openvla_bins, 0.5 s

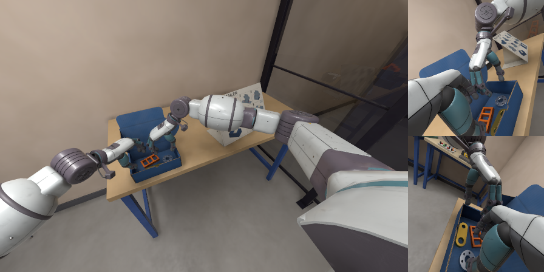R -203 68 743, 0 74 67, -98 12 -13, 59, tips 21 19 153, 30 100 155, 6 96 154. L -305 99 676, 15 48 86, -24 87 -44, 57, tips 21 -19 153, 30 -96 154, 6 -96 155. Base. Head -25 42. Camera 663, 0 -74 -67

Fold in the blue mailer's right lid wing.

184 95 127 115 202 187 120 128 129 128 128 127 128 128 128 128 132 120 137 88 168 217 122 128 128 128 128 128 128 128 128 128 128 128 128 128 128
